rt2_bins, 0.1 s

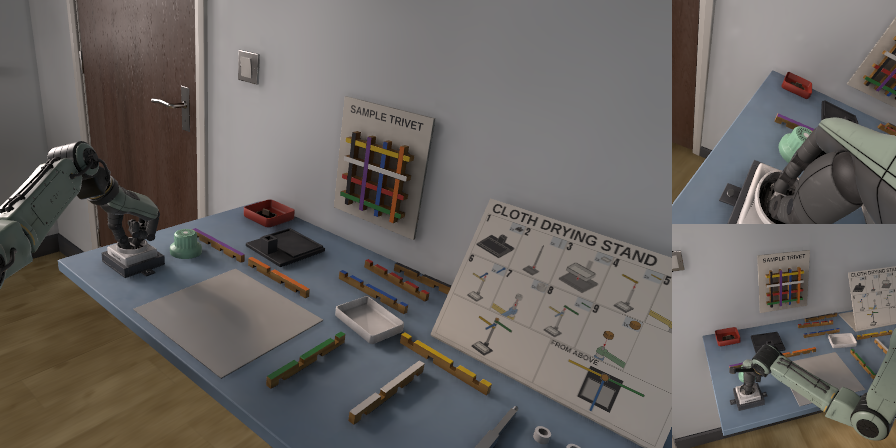R 525 276 854, 2 19 -98, 98 -19 -1, 0, tips 19 44 149, 22 67 150, 8 53 82, -13 50 73. Base. Camera -64 -728 1421, 74 54 -40, 62 -78 9

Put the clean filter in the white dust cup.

0 128 128 128 128 128 128 248 128 125 128 127 131 128 128 128 129 128 128 129 128 128 128
